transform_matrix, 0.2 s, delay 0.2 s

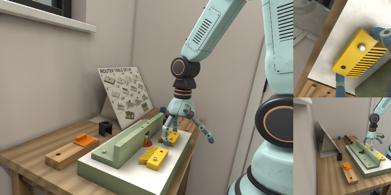R 218 -115 38, -5 1 -100, 99 -10 -5, 136, tips 0 -112 126, 53 26 147, -52 25 147. Base. Camera 167 481 312, 29 -93 -23, -94 -32 10
matrix: 0.103 0.993 -0.048 0.218 0.995 -0.103 0.009 -0.115 0.004 -0.049 -0.999 0.038; gripper: 0.136; thumb: 0.000 -0.112 0.126; index: 0.053 0.026 0.147; middle: -0.052 0.025 0.147
base: 0.000 0.000 0.000

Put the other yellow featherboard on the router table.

matrix: 0.104 0.993 -0.051 0.218 0.995 -0.103 0.011 -0.115 0.006 -0.051 -0.999 0.037; gripper: 0.118; thumb: 0.000 -0.080 0.145; index: 0.053 0.031 0.146; middle: -0.052 0.030 0.146
